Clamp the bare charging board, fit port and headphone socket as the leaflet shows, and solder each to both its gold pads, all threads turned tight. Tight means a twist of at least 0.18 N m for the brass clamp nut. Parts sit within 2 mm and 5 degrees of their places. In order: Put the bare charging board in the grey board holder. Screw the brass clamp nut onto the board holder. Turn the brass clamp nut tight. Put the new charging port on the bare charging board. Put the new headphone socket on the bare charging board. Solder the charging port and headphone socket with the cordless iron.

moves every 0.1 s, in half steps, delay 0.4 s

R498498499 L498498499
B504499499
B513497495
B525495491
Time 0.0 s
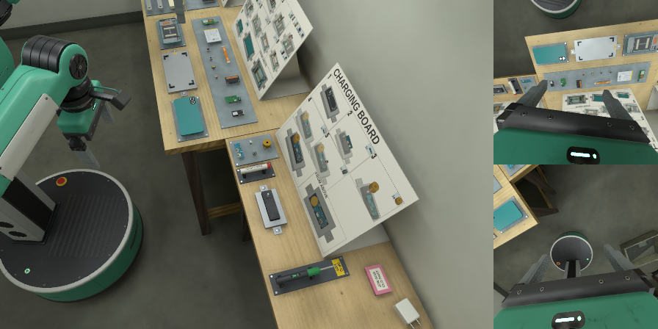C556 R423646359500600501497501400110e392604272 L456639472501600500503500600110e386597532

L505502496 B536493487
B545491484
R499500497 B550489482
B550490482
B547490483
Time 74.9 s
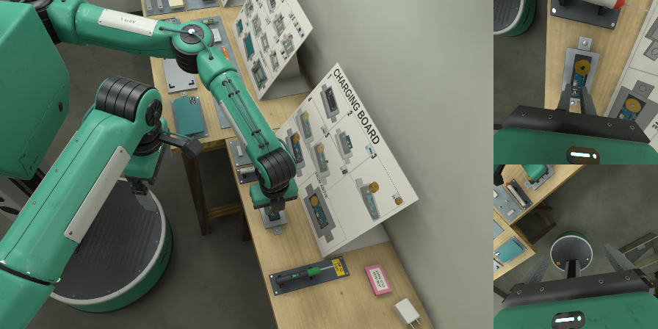C556 R457646337500600501487501401110e417604254 L518710352505600501596495526018e465637428

hold
hold
hold
R514510496502518497495 L498466503500502500500
R534522489507538492487 L496436507501506498500
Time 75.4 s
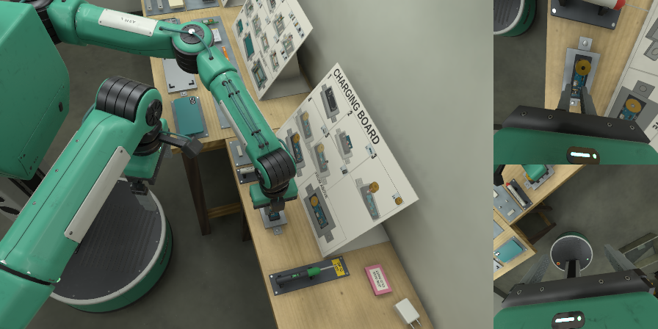C556 R457646337500600501487501401110e417604254 L518710352505600501596495526018e465637428

R551534483511556488500 L490436522508526491500e506452522
R562542480512566486493 L483460538515548486503
R568546477512572484500 L480480548517560482500
R571546476512574484492e496522491 L480492551518564480504
R571548476515574486500e496524491 L479496553520566481500
R569546475518574485492e498526492 L479494550522564482500
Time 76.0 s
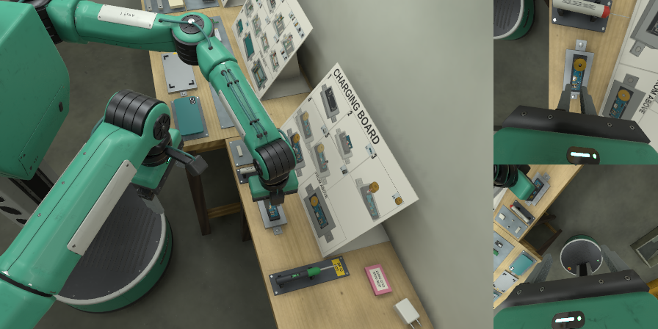C556 R465651334507600506458508410090e415609251 L517700354510599504599490513018e466628434

R568546474522572485500 L477494549524562482500
R568544477526570487492 L477494549528560484504e497466530
R569546475529570489500 L477494549533558487500e494462522
R571546476530572487492 L479494550536558486500
R571546476530572487500 L479494550538556485500
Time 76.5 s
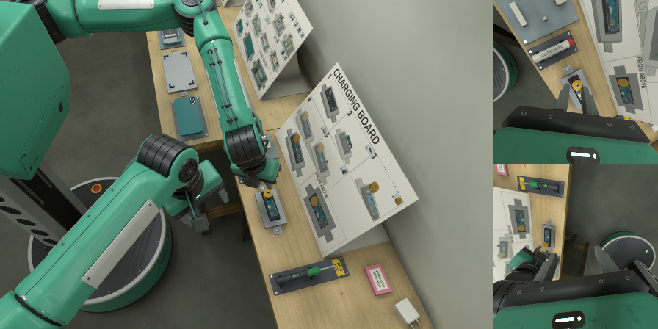C556 R484664327524597509413525457074e414615248 L512698367531594510585477454023e467620448

R569544475532570488492 L480492546536554486500
R569544475536566489500 L483494538529546489500
R569544475542564491492 L485496531524534491503
R569544475543562492500e508544507 L491496516513518494500
R571544476544562491492e512542511
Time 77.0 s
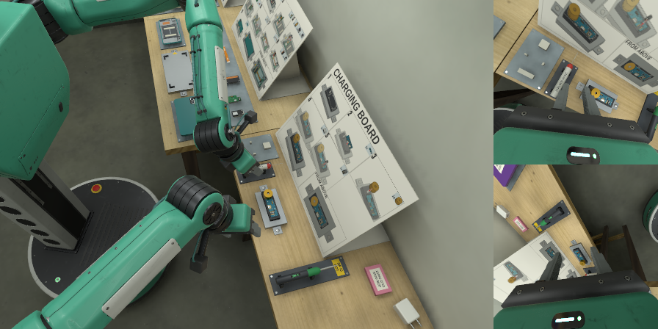C556 R503677319540591513410536525050e414626247 L506697379551584517546489412027e465610454

R571544476546562492500 L499498502
R566540478543560492496 L498500503
R552532481536548493500
R539522488526536494500
R520510493514520496500
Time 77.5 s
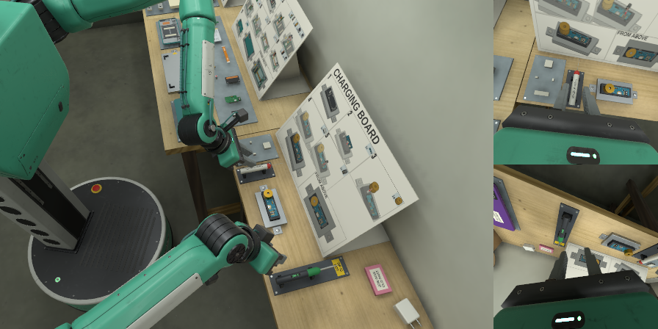C556 R520688313554582518440523576034e415635248 L504696384560578516525500403027e464607456

hold
hold
hold
hold
hold
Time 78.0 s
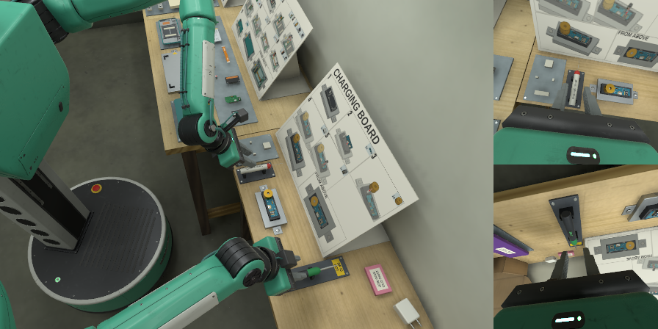C556 R532696308564575517474500597030e417644250 L504696384560579516526500403030e464607456

hold
R497496505
R497494505
hold
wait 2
R503520502 L503518502500502500500
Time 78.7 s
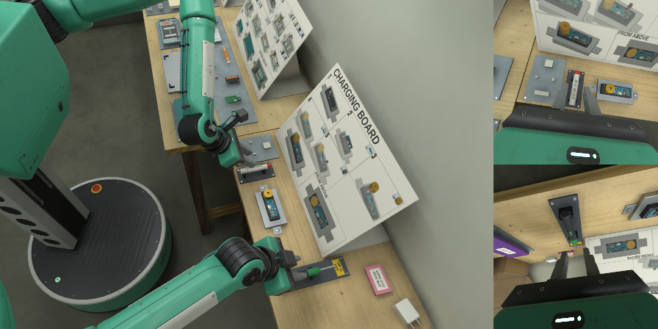C556 R532696308564575517474500597030e417644250 L504696384560579516526500403030e464607456

R509544500 L507540504
R513560501 L511554504500504500500e508534491
R513556501500500500497 L511554504500504500497e507532488
R510548503500500500497 L509546505
R506536501 L507536504
R503520499 L503518502
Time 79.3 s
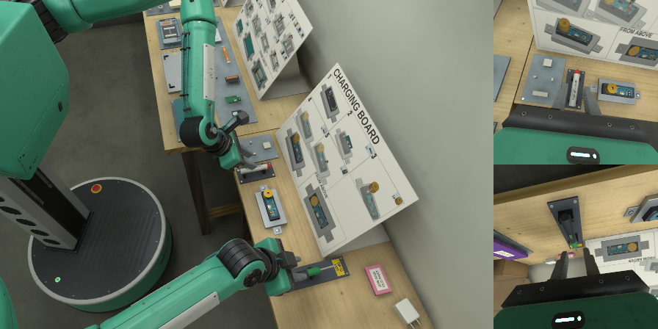C556 R533702308564575517474500597030e419648252 L505702385560579516525500403030e465611455

hold
hold
R498496503501500498473 L496498502500500500472
hold
R499498502500500500500 L499498502
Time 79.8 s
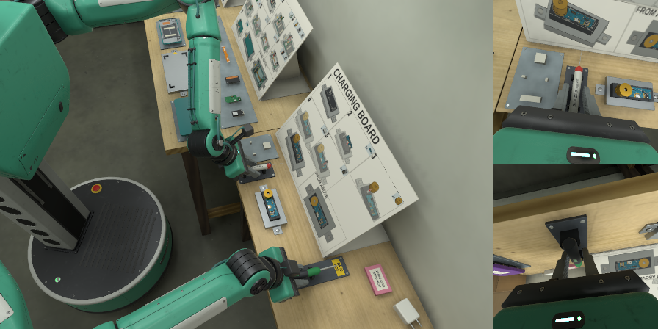C556 R536712308564575517474500597027e420652255 L508711385560579515523501403027e466616454

hold
hold
hold
hold
R496468502 L497466501497500501500
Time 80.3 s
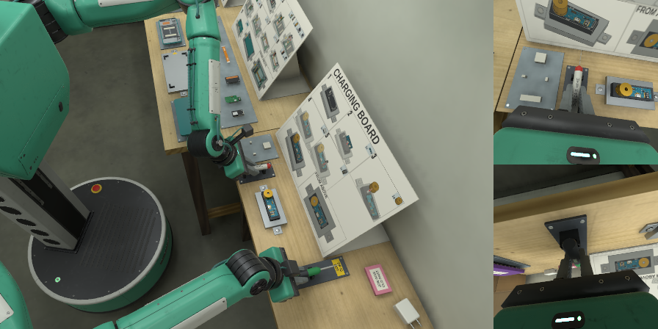C556 R536712308564574518474500597015e420652255 L508711385560579515523501403013e466616454

R493442505500498504500 L495436493494498503500
R477432519502488522500 L485430466474492513500
R457446535505478540500 L475446435457486524500
R447458546507470552500 L471458417444484530500e500514525
R440468549507466557500 L470464411441482531500
R438470548506466559500 L469466409438482532500
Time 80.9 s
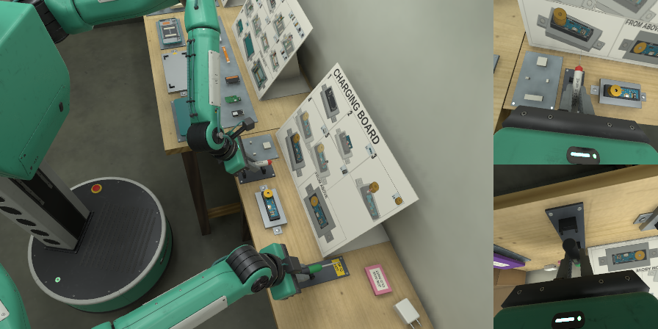C556 R534704309559578520471498596015e421647254 L506702382556582510526494404013e465612457

R438470548506466559500 L468468411438482532500
R438468548509466558500 L472472412439482530500
R437468547509468558500 L478480421445484528500e503558511
R442476545505470556500 L495506449461490519500
R450488543504472550500 L507528479481496510500
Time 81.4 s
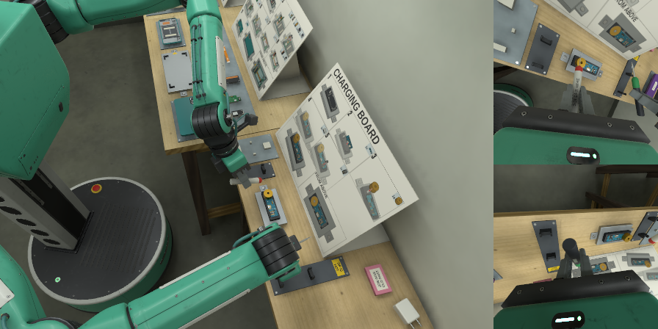C556 R521696319514593534454476585015e427641260 L500693361535590475545461420013e465616462

R469510538505480532500 L507526495492498502500
R489526528503490515500
R497520514 L497500501
hold
hold
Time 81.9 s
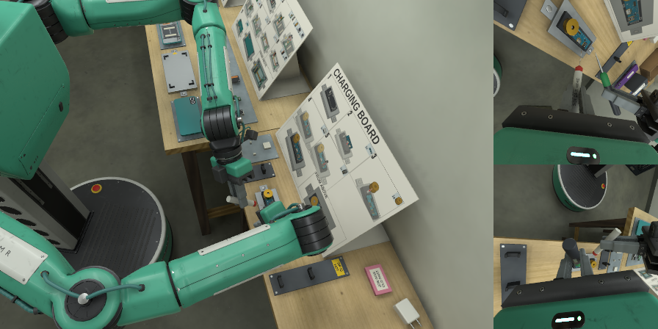C556 R508691331461585536451448570015e440640278 L498694347523583448560446441013e466629465

hold
hold
hold
R497498501
R496498500 L497498498
hold
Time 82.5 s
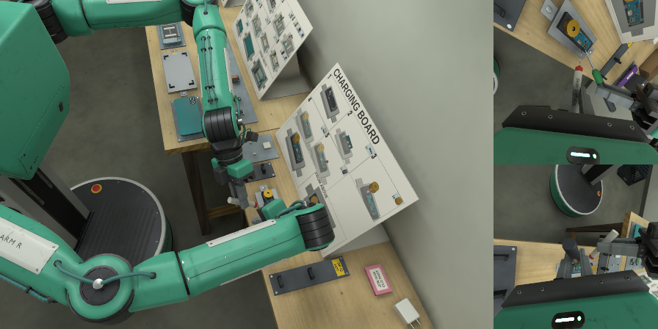C556 R507694334458583536451446568015e442642284 L498694347524582448560446441013e466631465

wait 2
R499508506 L499502502
R499516513 L501508503
R499514513
R501508507
hold
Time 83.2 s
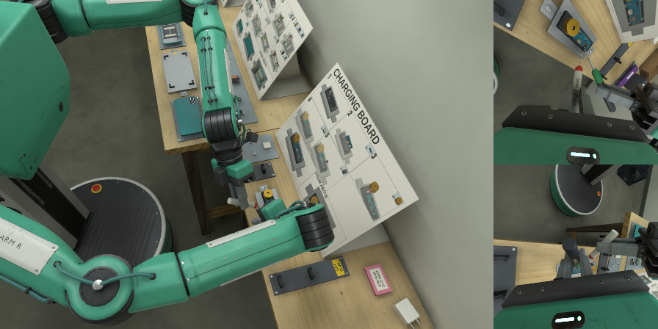C556 R507695334458583536451446568015e442642284 L498694347524582448560446441013e466631465

hold
hold
R496498502 L502504501
R496496502 L504508500
R497496505 L506508501
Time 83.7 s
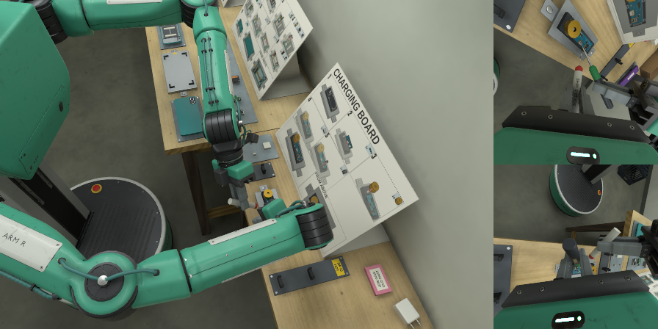C556 R508698335458583536451445568015e442644286 L498696347524582448560446441013e466631465

L505504503
R497498505 L503502502
R496500502 L502500501
R497500501500500500500
L499498502
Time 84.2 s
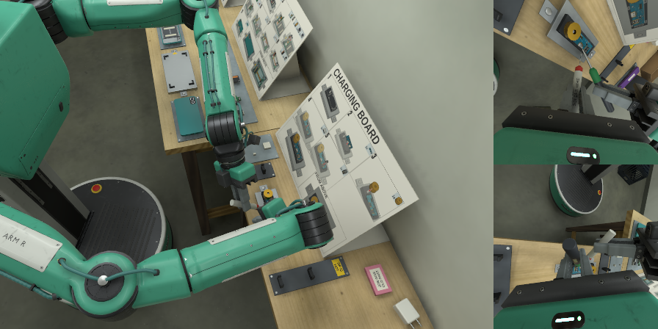C556 R508697336458583536451446568015e443644286 L500697347523582448560446441013e466633464

hold
hold
hold
L493492501
L489488499
R497498498 L488484498
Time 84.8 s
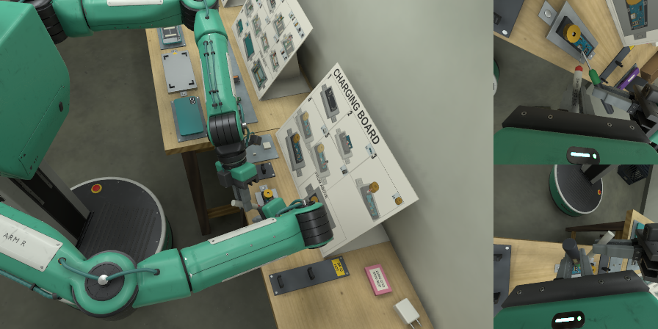C556 R508698336458583536451445568015e443644286 L500698347523582448560446441013e466633464

R497498494 L489486499
R497490489 L493490501
R495484488 L496494500
R497480485 L499494493
R500484479 L503494483
R504494481 L506500481
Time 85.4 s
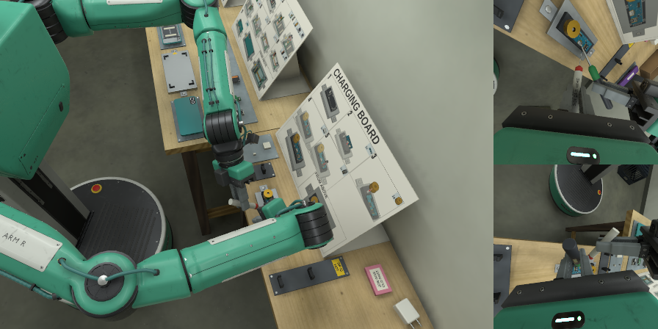C556 R508697335458583536451445568015e442644285 L498695347524582448560446441013e466631465

R505506487 L509506484
R504510498 L505506491
R501510505
R501508507
R499506506
